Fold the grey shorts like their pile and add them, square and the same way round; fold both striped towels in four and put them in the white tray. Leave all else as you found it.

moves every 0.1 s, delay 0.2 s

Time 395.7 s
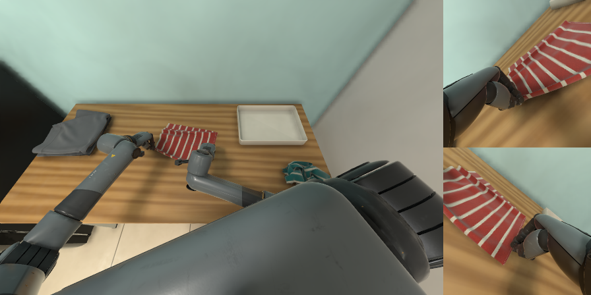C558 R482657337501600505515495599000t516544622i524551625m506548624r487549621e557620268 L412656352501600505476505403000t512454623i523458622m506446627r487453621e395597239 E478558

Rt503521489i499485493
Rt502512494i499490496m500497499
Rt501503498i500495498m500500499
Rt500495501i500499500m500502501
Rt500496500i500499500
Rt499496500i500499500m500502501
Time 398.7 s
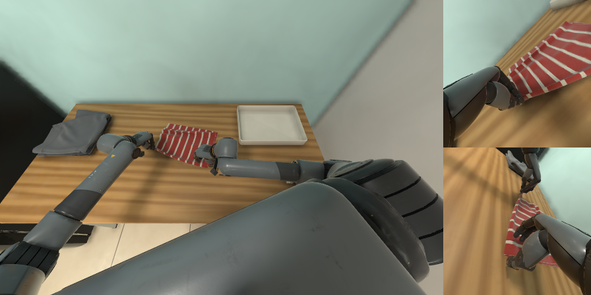C558 R480660333498600501411498546046t517515623i526578625m506578625r485578621e587600294 L412657352501600505476505403000t512454623i523458622m506446627r487453621e395597239 E478558

R500500500500491500500
hold
R501500500499499500500
hold
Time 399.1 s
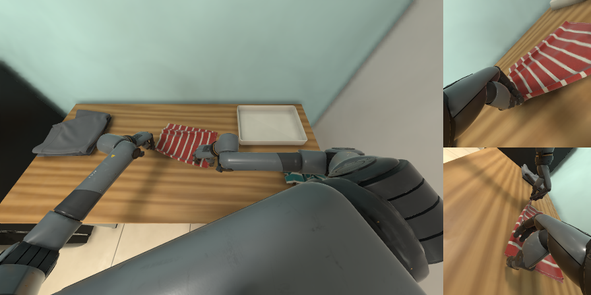C558 R480660333498600501405498532046t517515623i526578625m506578625r485578621e588597298 L412657352501600505476505403000t512454623i523458622m506446627r487453621e395597238 E478558

hold
R500504499
R501508499
R501511499501500501500
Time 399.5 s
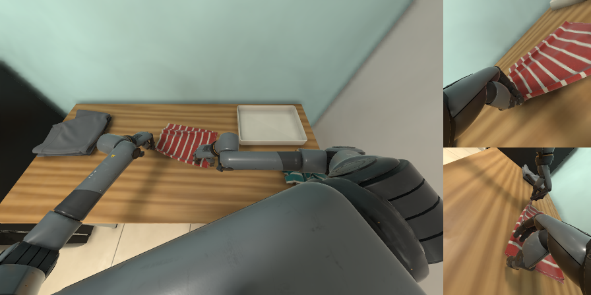C558 R480660332498600500405498532046t517515623i526578625m506578625r485578621e588596299 L412657352501600505476505403000t512454623i523458622m506446627r487453621e395597238 E478558

R501511499
R502510499500500501500
R501506500
R500503500
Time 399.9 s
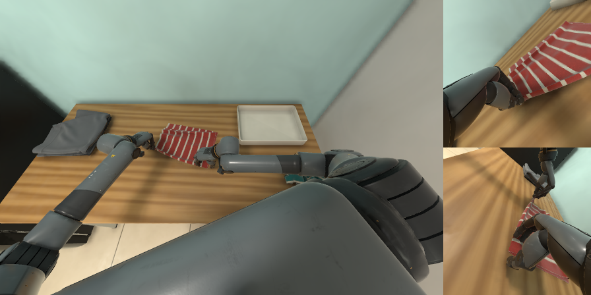C558 R480665332497600501405497532046t517515623i526578625m506578625r485578621e587598297 L412657352501600505476505403000t512454623i523458622m506446627r487453621e395597239 E478558

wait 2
Rt500503500i500497500m500497500r500497500
Rt500505500i500495500m500495500r500495500
Ri500495500m500495500r500495500
Rt500504500i499495500m500495500r501494500
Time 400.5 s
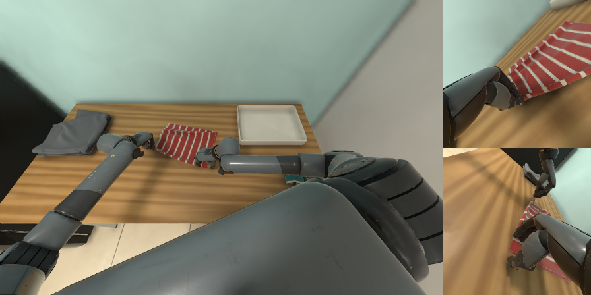C558 R480666332497600501405497532046t517515624i526578625m506578625r485578621e587598297 L412657352501600505476505403000t512454623i523458622m506446627r487453621e395597239 E478558

Rt500504500i499495500m500495500r501494500
Rt500504500i499495500m500495500r501494500
Rt500504500i499494500m500494500r501494500
Rt500504500i499494500m500494500r501494500
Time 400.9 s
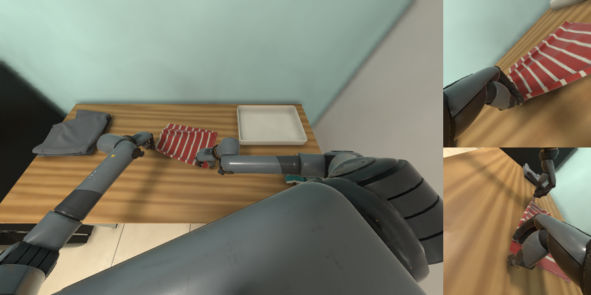C558 R480666332497600501405497532035t517520624i526571625m506571625r485571621e587598297 L412657352501600505476505403000t512454623i523458622m506446627r487453621e395597239 E478558

Rt500505500i499494500m500494500r501494500
Rt500505500i499494500m500494500r501494500
Rt500505500i499494500m500494500r501494499
Rt500505500i499494500m500494500r501494499
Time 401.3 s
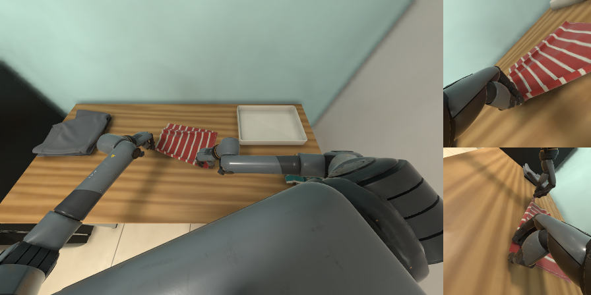C558 R480666332497600501405497532022t517525624i525563625m506564625r486562621e587598297 L412657352501600505476505403000t512454623i523458622m506446627r487453621e395597239 E478558

Rt500505500i499494500m500493499r501494500
Rt500505500i499494500m500493499
Rt500505500i499493500m500493499r500495500
Rt500505500i499493499m500494500r501494500
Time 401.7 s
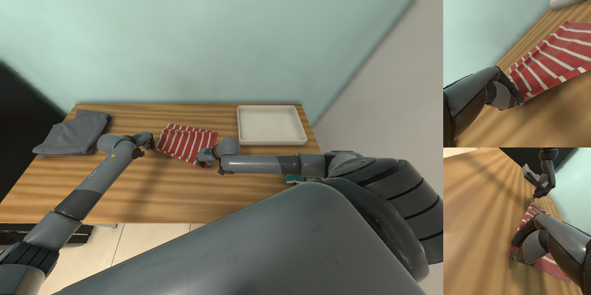C558 R480666332497600501405496532012t517530624i524557625m506560626r487556621e587598297 L413657352501600505476505403000t512454622i523458622m506446627r487453621e395597239 E478558

Rt500506500i499494499m500494500r501494500
Rt500506500m500493499
Rt500506500m500499499 L500500501
Rt500507500
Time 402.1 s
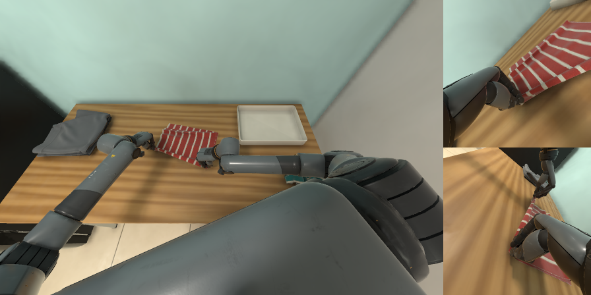C558 R480665332496600501405496532000t517536624i524550625m506555626r487550621e587598297 L413657352501600505476505403000t512454622i523458622m506446627r487453621e395597239 E478558

Rt500508499m500501499
Ri500498499m500498499
Rt502519493i499489496m500493498
Rt505532484i498481491m500489495
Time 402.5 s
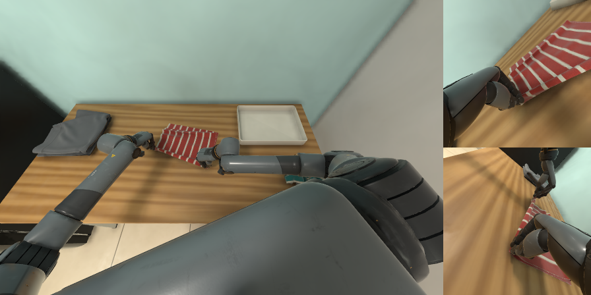C558 R480666332497600501405497532000t516539625i524550625m506553625r487548621e587598297 L412657352501600505476505403000t512454622i523458622m506446627r487453621e395597239 E478558

Rt508542475i498475486m500488493
Rm500490494
Rt508538477 Lt511463478
Ri498476487
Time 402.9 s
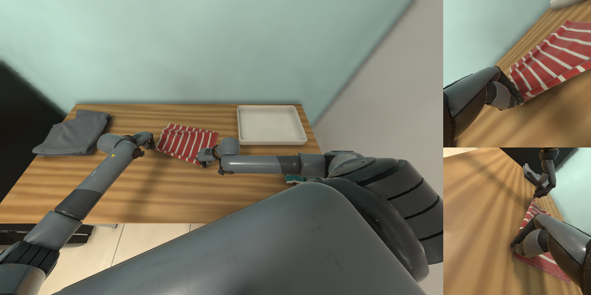C558 R480666332497600501405497532000t514545623i524549624m506550624r487548621e587598297 L412657352501600505476505403000t512454622i523458622m506446627r487453621e395597239 E478558

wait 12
R500496502 L500498501
R501491504 L500495502501500500500
R501486507m500488494 L501493503
R502483508 L501493504501500499500
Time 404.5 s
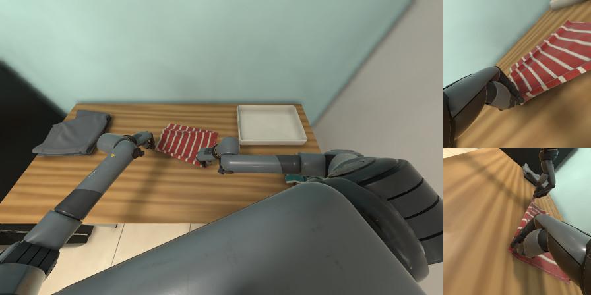C558 R480664333497600501405497532000t514545623i524549624m506551624r487548621e588597298 L413656353501600506476506403000t512454623i523458622m506446627r487453621e395597239 E478558

R502482508 L501492505502500499500
R501482509t503503499i500497499m500498499r500504500 L501492504
R501482509i500499499 L501492504502500500500
R502483508 L500492504
